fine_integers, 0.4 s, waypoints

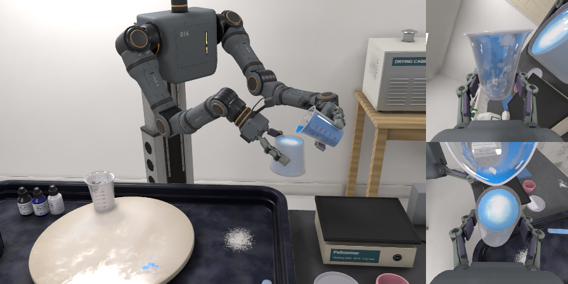R 690 -104 227, 74 37 -56, 45 -89 1, 77. L 778 -47 294, 61 -79 -1, -41 -31 -86, 64. Camera 1354 -898 748, -71 56 -43, 63 77 -3
68981,-10410,22709,-25331,-6165,-13405,7682,77768,-4685,29434,-12259,17896,-21541,6406

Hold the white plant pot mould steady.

68864,-10426,22958,-25308,-6162,-13451,7197,77620,-3301,27585,-16098,16560,-23128,5897
